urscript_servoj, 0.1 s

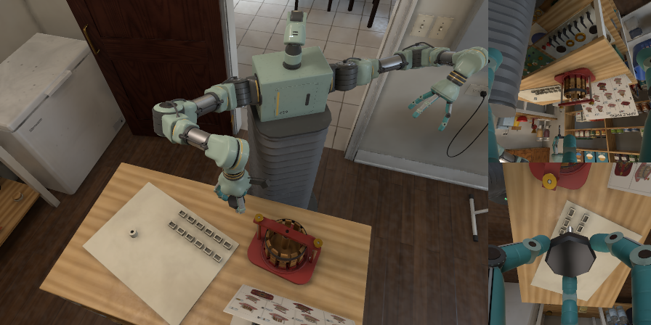R joints 124 46 -104 89 -112 127 -131, 494 -299 410, 0 -1 -100, 62 -79 1, 49, tips 0 -31 146, 29 16 146, -29 17 146. L joints 112 107 -80 109 -99 129 22, 257 467 362, 22 -54 -82, 65 71 -29, 142, tips 0 82 147, 71 -41 147, -71 -41 147. Torso joints 498. Base. Camera 978 -332 1279, -58 8 -81, 19 98 -4
servoj([2.1693, 0.8032, -1.8171, 1.5511, -1.9618, 2.2178, -2.2882]) # right
rq_move(167) # right
set_thumb([0.000, -0.031, 0.146]) # right
set_index([0.029, 0.016, 0.146]) # right
set_middle([-0.029, 0.017, 0.146]) # right
servoj([1.9592, 1.8665, -1.3913, 1.9068, -1.7337, 2.2494, 0.3798]) # left
rq_move(0) # left
set_thumb([0.000, 0.082, 0.147]) # left
set_index([0.071, -0.041, 0.147]) # left
set_middle([-0.071, -0.041, 0.147]) # left
set_torso([0.498])
set_base([0.000, 0.000, 0.0000])

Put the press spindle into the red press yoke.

servoj([2.0244, 0.6545, -1.7437, 1.5569, -1.9225, 2.0661, -2.4532]) # right
rq_move(193) # right
set_thumb([0.000, -0.017, 0.141]) # right
set_index([0.005, 0.006, 0.137]) # right
set_middle([-0.005, 0.007, 0.137]) # right
servoj([1.9592, 1.8667, -1.3894, 1.9064, -1.7339, 2.2517, 0.3790]) # left
